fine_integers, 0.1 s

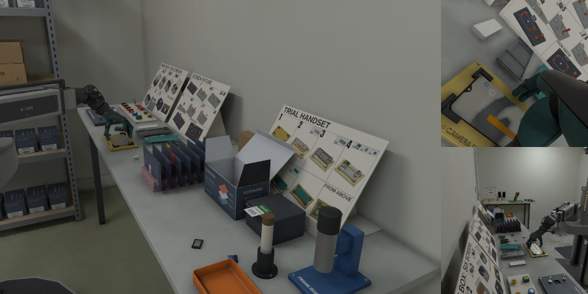R 446 477 830, 2 -7 -100, 95 33 0, 81, tips 15 0 122, 24 95 121, 6 96 123, -9 32 78, -18 32 70. Base. Camera 645 -1088 1345, 16 92 -35, 99 -16 2
44616,47723,83046,17893,25095,-632,8076,1538,-50,12170,2373,9493,12143,642,9560,12309,-874,3151,7791,-1830,3232,6993,0,0,0

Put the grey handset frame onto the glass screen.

44790,47785,84085,17523,25270,-751,8129,1531,-48,12166,2379,9499,12141,637,9626,12307,-880,3132,7682,-1781,3254,6986,6,6,1
